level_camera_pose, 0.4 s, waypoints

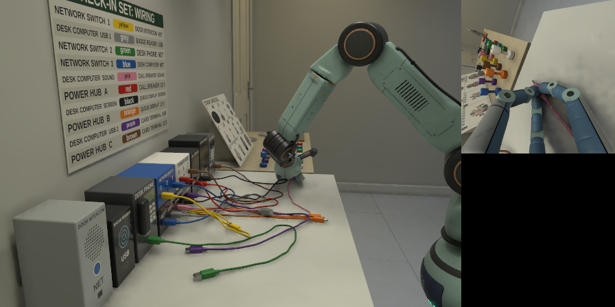R 210 364 1237, 28 59 76, -21 81 -55, 3, tips 0 -6 145, 11 3 146, -11 3 146. Base. Camera 381, 0 22 98, 100 1 0
R553591559528559576479581445003t500500500i500500500m500500500 B500500500

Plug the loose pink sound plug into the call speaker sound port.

R545581554518565574485576437000t500509495i482493490m518493490
